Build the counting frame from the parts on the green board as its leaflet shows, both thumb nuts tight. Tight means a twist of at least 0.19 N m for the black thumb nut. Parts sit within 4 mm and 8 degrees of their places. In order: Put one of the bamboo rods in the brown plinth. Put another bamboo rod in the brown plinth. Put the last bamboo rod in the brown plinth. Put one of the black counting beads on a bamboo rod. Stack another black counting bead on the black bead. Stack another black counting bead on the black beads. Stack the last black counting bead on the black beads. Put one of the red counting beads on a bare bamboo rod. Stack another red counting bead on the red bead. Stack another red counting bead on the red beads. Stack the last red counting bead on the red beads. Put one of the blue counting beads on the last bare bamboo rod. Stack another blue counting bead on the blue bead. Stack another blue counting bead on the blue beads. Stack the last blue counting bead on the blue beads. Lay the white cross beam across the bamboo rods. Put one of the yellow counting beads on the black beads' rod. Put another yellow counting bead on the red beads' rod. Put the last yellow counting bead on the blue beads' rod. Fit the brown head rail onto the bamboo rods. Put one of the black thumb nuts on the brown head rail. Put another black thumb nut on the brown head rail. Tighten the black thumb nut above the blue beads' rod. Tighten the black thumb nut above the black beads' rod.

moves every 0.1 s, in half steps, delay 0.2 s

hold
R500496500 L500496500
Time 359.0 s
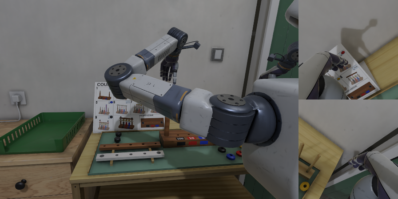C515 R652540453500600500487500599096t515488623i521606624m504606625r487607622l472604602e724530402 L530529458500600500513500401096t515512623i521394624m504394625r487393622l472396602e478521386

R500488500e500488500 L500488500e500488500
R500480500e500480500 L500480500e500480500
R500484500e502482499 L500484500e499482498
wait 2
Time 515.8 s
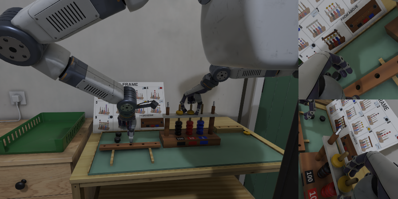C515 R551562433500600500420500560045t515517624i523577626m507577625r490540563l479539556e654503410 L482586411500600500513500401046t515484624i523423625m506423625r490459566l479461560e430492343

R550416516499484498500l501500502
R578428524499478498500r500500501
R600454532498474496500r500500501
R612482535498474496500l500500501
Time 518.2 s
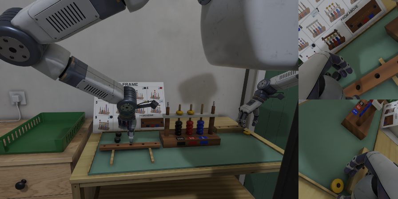C515 R637587454510600501401510487045t515517624i523577626m506577625r490540566l479539560e679494396 L482586411500600500513500401046t515484624i523423625m506423625r490459566l479461560e430492343

R499550503t501506499i500496499m500498499r500500499l500500499
R500548500t500505500i500494500m500495500r500499500l501500500
R500532500t500504500i500495500
R500514500t500503501i500495500m500496501l500500501
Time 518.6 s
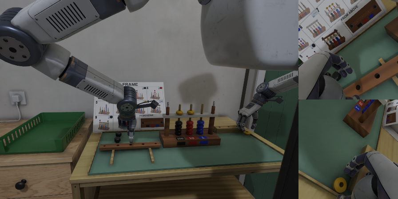C515 R637594454510599501401510487040t515520624i523574625m506576625r490540566l479539559e675498397 L482586411500600500513500401046t515484624i523423625m506423625r490459566l479461560e430492343

Rt500503500i500494500m500496500
Rt500504500i500495500m500495500r500501500
Rt500505500i500495500m500495500
Rt500499500i500500499m500495500
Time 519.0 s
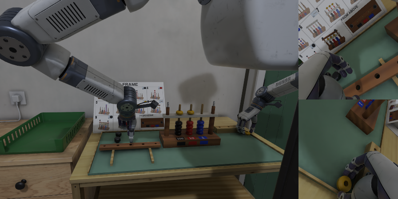C515 R637597454510599501401510487031t515523625i523568626m506571625r490540566l479539560e674500398 L482586411500600500513500401046t515484624i523423625m506423625r490459566l479461560e430492343

Rt500502499i500497499m500499499
Rt501508498i500495499m500498499r500500499l500500498
Rt501514497i499494499m500497498r500500497l501500497
Rt501511498i499495499
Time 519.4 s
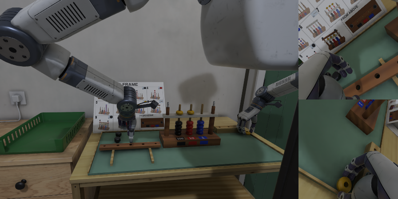C515 R637597454510599501401510487028t515523624i524566625m506567625r490540566l479539560e674499398 L482586411500600500513500401046t515484624i523423625m506423625r490459566l479461560e430492343

R500496500r500500497l501501497
R500494500t500510498i499494499m500496499r500500497
R498488501i499494498l500500498
R497482499t500509498i499494498m499495499r500500497l500500498
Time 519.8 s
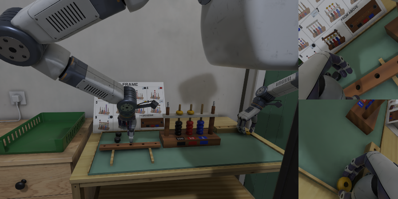C515 R637596454510599501401510487023t516527624i523565625m507566624r490540563l479540556e675499397 L482586411500600500513500401046t515484624i523423625m506423625r490459566l479461560e430492343

R497476499l500500498
R499476498i500498500m500498500r500500497l500501498
R498478501t500502500i500498501m500498500r499501498l500501498
R498486501t499497503i501501502m500498502r500500507l500499506
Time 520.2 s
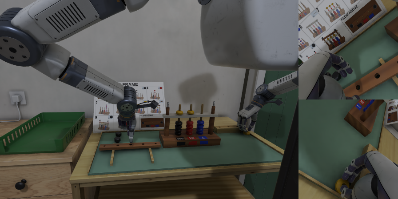C515 R637593454510599501401510487009t516536622i522559623m506562624r491540559l479540554e677497397 L482586411500600500513500401046t515484624i523423625m506423625r490459566l479461560e430492343

Rt499498502i501499501r500500508
Rt500500502i501497501m500497501
R500500500t500504500i500495500m500495500
Rt500505500i500495500m500495500
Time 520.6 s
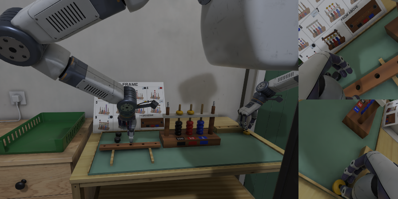C515 R637590454510599501401510487010t515534624i523559625m506560625r490540564l479539558e678496396 L482586411500600500513500401046t515484624i523423625m506423625r490459566l479461560e430492343

Rt500501500i500497500m501500500
Rt500485500i500516500m500515500
Rt500478500i501523500m500520500
Ri500519500m500517500
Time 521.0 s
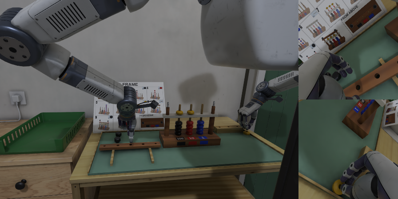C515 R637590454510599501401510487002t515538624i524554626m506557625r490540566l479539559e678496396 L482586411500600500513500401046t515484624i523423625m506423625r490459566l479461560e430492343

Ri500510500
hold
hold
hold
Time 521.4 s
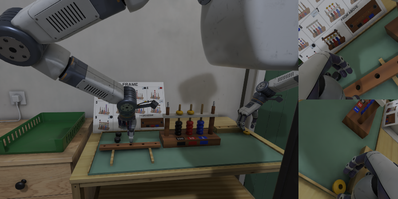C515 R637590454510599501401510487043t515518624i524575626m506576626r490540566l479539559e678496396 L482586411500600500513500401046t515484624i523423625m506423625r490459566l479461560e430492343

hold
R501508502500500504500
R499518503498500510500
R500528504497500512500
R500530504498500514500
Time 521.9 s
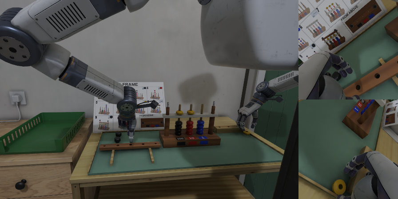C515 R637591454508600501401508487045t515516624i524577626m506577626r490540566l479539559e677497397 L482586411500600500513500401046t515484624i523423625m506423625r490459566l479461560e430492343

R494522501
R483510497500500504500
R477502498
R474502497
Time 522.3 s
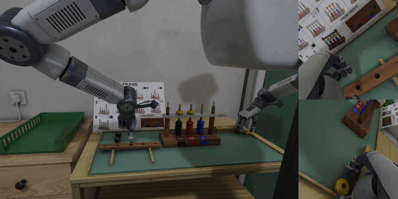C515 R635596455501600500401501487045t515516624i524577626m506577626r490540566l479539559e673502397 L482586411500600500513500401046t515484624i523423625m506423625r490459566l479461560e430492343

R474502497
R476504496
R484502499
hold
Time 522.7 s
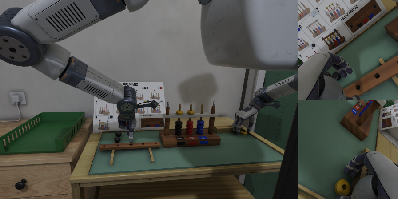C515 R630597454500600500401500487045t515516624i524577626m506577626r490540566l479539559e672502397 L482586411500600500513500401046t515484624i523423625m506423625r490459566l479461560e430492343

R497500499
hold
hold
hold
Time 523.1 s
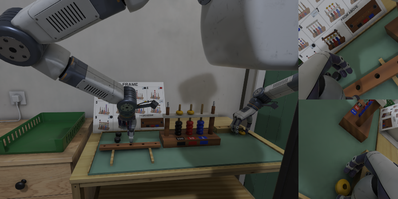C515 R629597454500600500401500487045t515516624i524577626m506577626r490540566l479539559e672503397 L482586411500600500513500401046t515484624i523423625m506423625r490459566l479461560e430492343

R507504501t500502500i500499500m500499500
R512506503t500506500i500493500m500494500
R511506504
R504504503t500505500i500493500m500494500
Rt500504500i500493500m500494500
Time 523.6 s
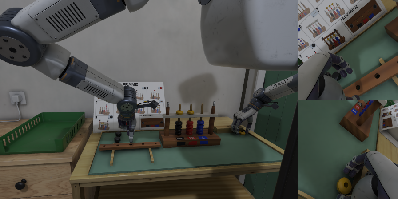C515 R630598454500600500401500487038t515520624i524573626m506573626r490540566l479539559e671503397 L482586411500600500513500401046t515484624i523423625m506423625r490459566l479461560e430492343

Rt500504500i500493500m500494500
Rt500501500i500493500m500494500
Rt500503499i499497499m500499499
Rt501509498i499496498m500498498r500500498l500500499
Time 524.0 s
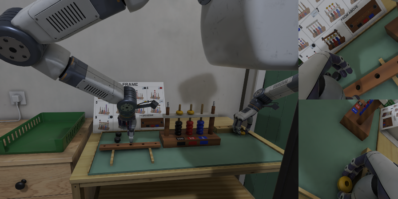C515 R630598454500600500401500487028t515523625i524565626m506567626r490540566l479539559e671503398 L482586411500600500513500401046t515484624i523423625m506423625r490459566l479461560e430492343

R500502500t501515497i499495498m500496498r500500497l501500497
Rt501515497i499494498
Ri499493498m500494498r500500497l501501497
R500494500i499492498r500500497
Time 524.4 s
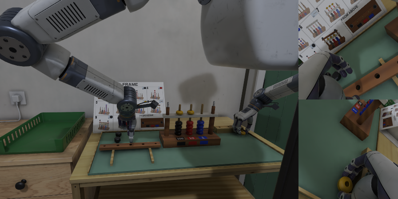C515 R630598454500600500401500487027t515524624i524565626m506566625r490541564l479539558e671503398 L482586411500600500513500401046t515484624i523423625m506423625r490459566l479461560e430492343

R495468498t502513497l500500498
R488440497500502500500r500500497l500500498e535460494
R469422495500514500500e546448489
R452420492500530500500r500501497l500501498e547450482
